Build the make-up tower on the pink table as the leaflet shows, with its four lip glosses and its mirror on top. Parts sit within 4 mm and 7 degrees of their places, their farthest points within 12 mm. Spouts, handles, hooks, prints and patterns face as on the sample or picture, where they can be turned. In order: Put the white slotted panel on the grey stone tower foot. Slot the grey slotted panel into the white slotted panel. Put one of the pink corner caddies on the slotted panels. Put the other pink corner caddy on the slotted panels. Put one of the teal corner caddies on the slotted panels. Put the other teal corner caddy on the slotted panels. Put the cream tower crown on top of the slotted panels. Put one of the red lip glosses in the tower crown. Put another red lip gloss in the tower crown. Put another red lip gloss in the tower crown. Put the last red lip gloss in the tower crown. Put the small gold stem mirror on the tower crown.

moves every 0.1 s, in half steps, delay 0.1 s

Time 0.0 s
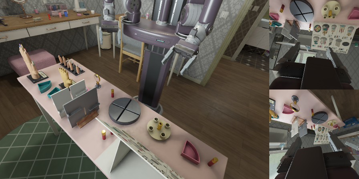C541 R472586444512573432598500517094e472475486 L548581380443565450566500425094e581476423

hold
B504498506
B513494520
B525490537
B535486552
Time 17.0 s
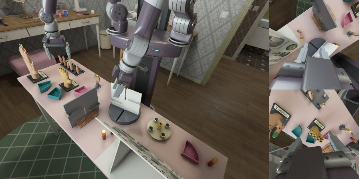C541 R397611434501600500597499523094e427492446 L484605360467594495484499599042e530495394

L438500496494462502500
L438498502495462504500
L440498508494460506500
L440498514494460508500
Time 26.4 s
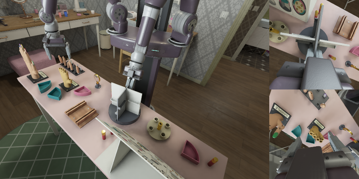C541 R397611434501600500597499523094e427492446 L500624382479588457410499543009e532508418

L502498499500500500500
hold
L502498501
hold
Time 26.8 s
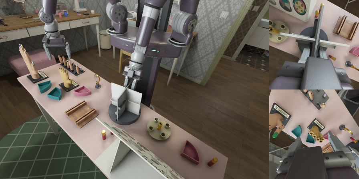C541 R397611434501600500597499523094e427492446 L500624382480588457409500542030e532508418

hold
R510498493500492500500 L502476501e516482510
R521500485500484500500e505500494 L502450501e521460514
R531500478500476500500 L502424501499498498500
R537500470500470500500 L506414494501494496500
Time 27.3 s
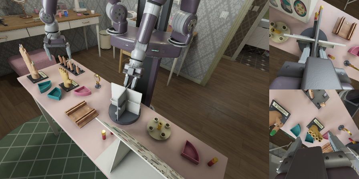C541 R398611432501600500596499529094e428492445 L500619382479588457409499542030e534504420

R540502467500466500500 L523432466500486487500
R539504465500464500500 L545460434500480481500
R539506465500464500500 L560484415500478481500
R539506465500464500500 L568500408502476480500
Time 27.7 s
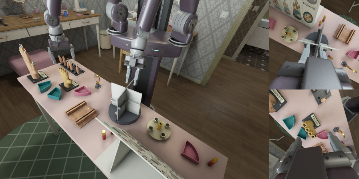C541 R406612426501600501586499551094e432491439 L505605375490589456406507534030e534490416

R540508467499464498500 L572514413505478482500
R539514469499464498500 L573524419506478486500
R535520472500464500500 L576532422507478487500
R532524475498464501500 L578536428509478489500
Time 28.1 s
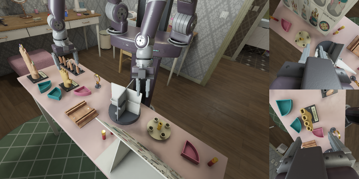C541 R414615418501600501569498572094e435492433 L519607356508591459403517520030e534492402

R530530476498462499500 L580542434510480493500
R529534479499464498460 L581544437511480495500
R527536479500464500460 L584542441514482498500
R525540480498464501460 L586542446515482502500
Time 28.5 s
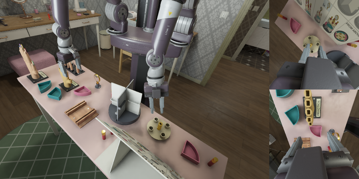C541 R420621413501600501547498588073e436497427 L535616341519593469403522507030e539500386

R526542482498464501476 L587542450514482506500
R524542482500464500500 L590544453513482509500
R524542482500464500500 L592544459514482510500
R524542482500464500500 L591542464514482512500
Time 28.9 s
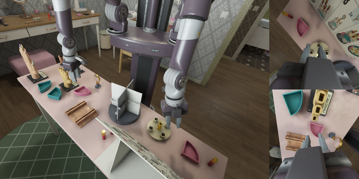C541 R425631409501600501521499598030e435505420 L553625330519597483402518496030e552510373

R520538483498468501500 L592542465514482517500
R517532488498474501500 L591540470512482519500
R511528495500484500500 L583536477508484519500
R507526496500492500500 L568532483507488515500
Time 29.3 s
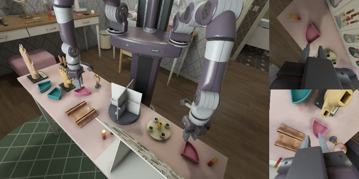C541 R429639405501600501497499600030e436513414 L572635322509600496402508484030e568521365

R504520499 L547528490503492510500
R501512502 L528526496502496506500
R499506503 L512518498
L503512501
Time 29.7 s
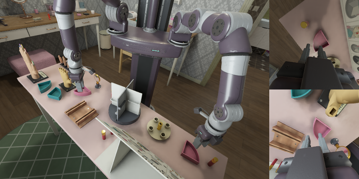C541 R430644404501600501494499600030e436517412 L583641319500600500402500478030e579530363

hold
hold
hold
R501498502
